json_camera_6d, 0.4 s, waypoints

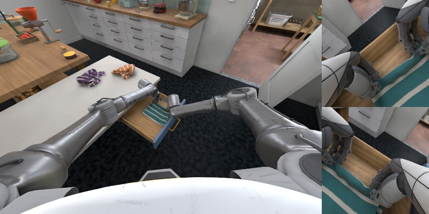R 62 22 889, -25 64 73, 45 -59 67, 0, tips 18 47 131, 25 62 134, 6 64 135, -11 60 131. L -50 -42 935, -10 73 68, -65 47 -60, 0, tips 18 -48 131, 25 -64 135, 6 -63 135, -11 -60 131. Base. Camera 1413, 0 -60 -80
{"right": {"position": [0.062, 0.022, 0.889], "rotation": [-0.857, -0.494, 0.145, 0.452, -0.588, 0.671], "gripper": 0.000, "thumb": [0.018, 0.047, 0.131], "index": [0.025, 0.062, 0.134], "middle": [0.006, 0.064, 0.135], "ring": [-0.011, 0.060, 0.131]}, "left": {"position": [-0.050, -0.042, 0.935], "rotation": [0.756, 0.499, -0.424, -0.647, 0.467, -0.603], "gripper": 0.000, "thumb": [0.018, -0.048, 0.131], "index": [0.025, -0.064, 0.135], "middle": [0.006, -0.063, 0.135], "ring": [-0.011, -0.060, 0.131]}, "base": [0.000, 0.000, 0.000]}

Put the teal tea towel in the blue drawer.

{"right": {"position": [0.062, 0.022, 0.889], "rotation": [-0.857, -0.494, 0.145, 0.452, -0.588, 0.671], "gripper": 0.000, "thumb": [0.018, 0.059, 0.126], "index": [0.024, 0.055, 0.131], "middle": [0.006, 0.060, 0.133], "ring": [-0.011, 0.060, 0.131]}, "left": {"position": [-0.052, -0.041, 0.935], "rotation": [0.756, 0.499, -0.424, -0.647, 0.467, -0.604], "gripper": 0.000, "thumb": [0.018, -0.060, 0.126], "index": [0.023, -0.053, 0.131], "middle": [0.006, -0.059, 0.133], "ring": [-0.011, -0.060, 0.131]}, "base": [0.000, 0.000, 0.000]}
